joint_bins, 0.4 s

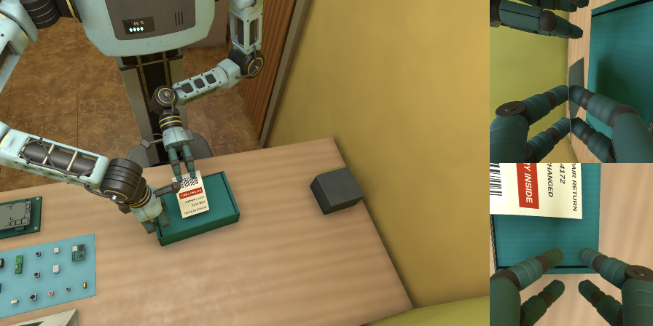R joints 73 44 -95 100 79 -64 59, 467 -132 127, 5 20 -98, 100 -5 4, 14, tips 18 -15 131, 19 15 131, -19 15 131, -19 -15 131. L joints 4 12 -73 107 -60 -75 77, 393 -35 153, 94 -5 -34, -34 2 -94, 0, tips 19 3 131, 19 -8 131, -19 -6 130, -19 5 130. Torso joints 757. Base. Camera 791 -126 915, -43 29 -86, 40 91 11

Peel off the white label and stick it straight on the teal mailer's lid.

128 128 128 128 128 128 128 32 128 128 128 128 128 128 128 128 128 128 128 128 128 129 128 129 128 128 128 0 128 128 128 128 128 127 128 128 128 128 128 128 128 128 128 128
